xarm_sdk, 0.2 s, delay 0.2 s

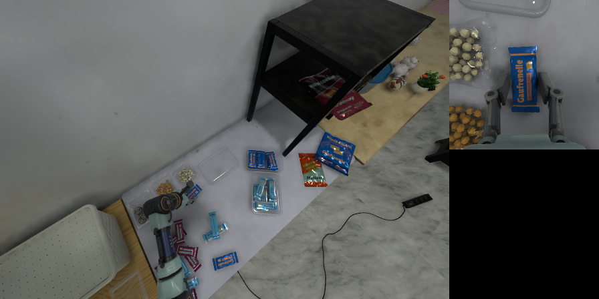R 163 238 19, 41 8 -91, 18 -98 0, 47. Base. Camera 236 49 798, 25 34 -91, 81 -59 0
arm.set_servo_cartesian([163.3, 237.5, 19.2, 180.0, -24.9, 10.4])
arm.set_gripper_position(412)
base.move(0.0, 0.0, 0.0)

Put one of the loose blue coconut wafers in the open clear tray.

arm.set_servo_cartesian([170.0, 236.3, 68.3, 180.4, -24.9, 9.5])
arm.set_gripper_position(398)
base.move(0.0, -0.1, 0.0)
